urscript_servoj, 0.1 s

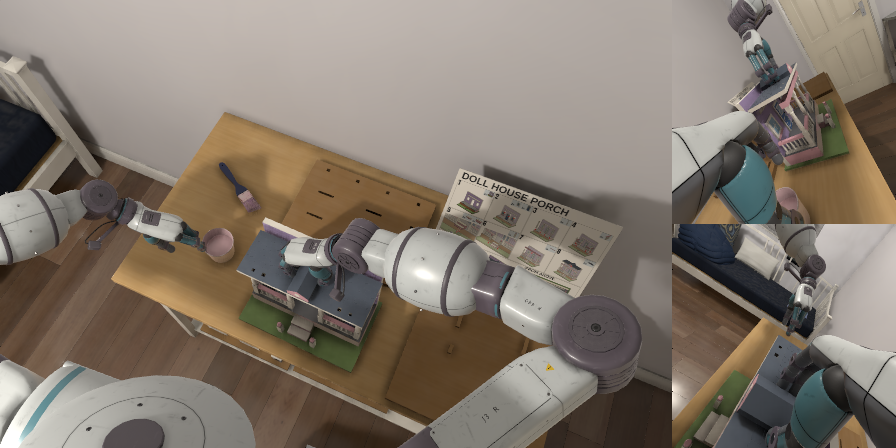R joints 117 41 -120 123 96 -31 -8, 491 6 268, -1 -1 -100, 12 99 -1, 51, tips 21 21 153, 33 92 155, 9 92 155. L joints 98 83 -114 110 139 -42 -85, 490 348 174, 6 -25 -97, -22 94 -26, 46, tips 21 -12 153, 21 -103 154, 9 -54 93. Torso joints 554. Base. Camera 79 -208 1441, 42 15 -89, 32 -95 0
servoj([2.0434, 0.7193, -2.0950, 2.1554, 1.6789, -0.5432, -0.1427]) # right
rq_move(146) # right
set_thumb([0.021, 0.021, 0.153]) # right
set_index([0.033, 0.092, 0.155]) # right
set_middle([0.009, 0.092, 0.155]) # right
servoj([1.7026, 1.4508, -1.9839, 1.9253, 2.4326, -0.7315, -1.4892]) # left
rq_move(157) # left
set_thumb([0.021, -0.012, 0.153]) # left
set_index([0.021, -0.103, 0.154]) # left
set_middle([0.009, -0.054, 0.093]) # left
set_torso([0.554])
set_base([0.000, 0.000, 0.0000])

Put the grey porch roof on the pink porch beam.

servoj([2.0410, 0.7184, -2.0938, 2.1521, 1.6776, -0.5411, -0.1450]) # right
rq_move(177) # right
set_thumb([0.022, 0.037, 0.151]) # right
set_index([0.033, 0.083, 0.153]) # right
set_middle([0.009, 0.083, 0.152]) # right
servoj([1.7018, 1.4506, -1.9840, 1.9242, 2.4341, -0.7318, -1.4912]) # left
rq_move(156) # left
set_index([0.021, -0.104, 0.154]) # left
set_middle([0.009, -0.054, 0.092]) # left
set_base([0.000, 0.000, 0.0002])
